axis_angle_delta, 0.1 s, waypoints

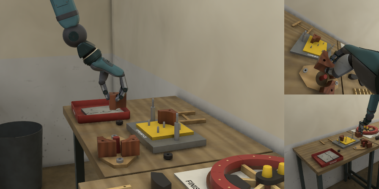R 488 -279 1031, 5 6 -100, 75 -66 0, 17, tips 16 30 124, 22 63 125, 3 61 125. Base. Camera -231 -1350 1361, 60 76 -24, 79 -62 0

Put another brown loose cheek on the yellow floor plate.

position: 10.0 0.1 0.2; rotation: -0.04 0.08 1.00 6.6; gripper: 0.3; thumb: 0.4 3.6 -1.7; index: -0.2 -2.0 -0.8; middle: 0.1 -1.8 -0.9
base: -0.1 0.0 0.0
